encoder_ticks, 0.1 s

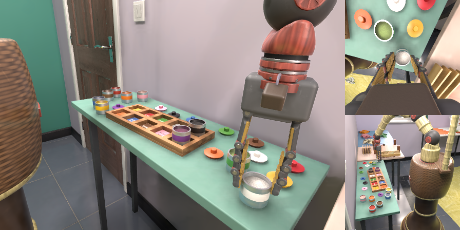R joints 48 45 29 67 0 38 -74, 488 -502 52, 0 0 -100, 44 -90 0, 49. Torso joints 325. Camera 184 -646 275, 56 75 -35, 81 -59 4
2591,2565,2379,2811,2048,2484,1207,49,325

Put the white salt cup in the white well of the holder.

2591,2560,2379,2815,2048,2486,1207,45,325
